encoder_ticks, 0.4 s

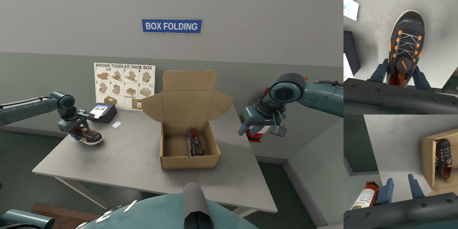R joints 94 55 -94 111 87 -83 46, 458 -231 174, 14 3 -99, -17 98 1, 36. L joints 82 75 -100 85 81 -73 97, 435 523 59, 2 14 -99, -99 10 0, 55. Torso joints 416. Base. Head 9 41. Camera 113 13 532, 74 11 -66, 15 -99 0
3121,2678,982,3307,3036,1103,2567,36,2984,2906,913,3018,2969,1214,3148,55,416,0,0,2048,2146,2517

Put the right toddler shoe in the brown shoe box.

3119,2679,983,3307,3035,1104,2567,36,3099,2934,953,3112,2984,1055,3150,49,417,0,0,2048,2146,2517
